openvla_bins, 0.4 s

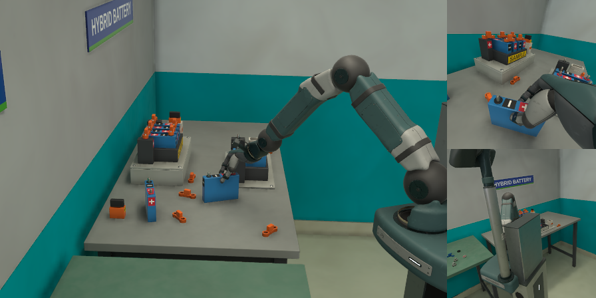R -5 93 1803, -56 81 19, -19 -35 92, 11, tips 15 28 125, 16 64 125, 7 44 63. Base. Camera 798, 3 -94 -35

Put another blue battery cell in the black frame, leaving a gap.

128 123 127 129 127 128 0 130 139 122 130 117 122 128 128 128 128 128 128
